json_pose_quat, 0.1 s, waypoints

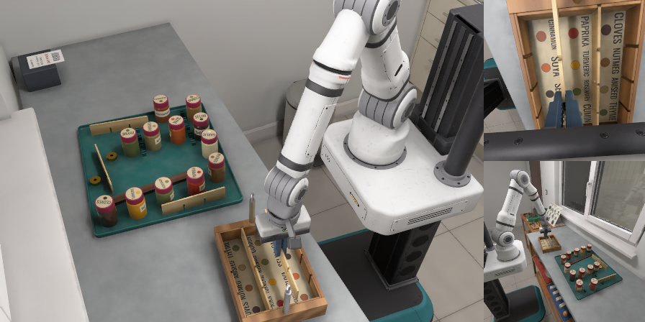R 409 201 92, 0 0 -100, 100 -5 0, 3. Base. Camera 714 812 1071, -23 -66 -71, -95 32 0
{"arm": {"position": [0.409, 0.201, 0.092], "rotation": [0.002, -0.726, -0.688, 0.000], "gripper": 0.003}, "base": [0.000, 0.000, 0.000]}

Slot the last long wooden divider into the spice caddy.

{"arm": {"position": [0.409, 0.202, 0.091], "gripper": 0.000}}
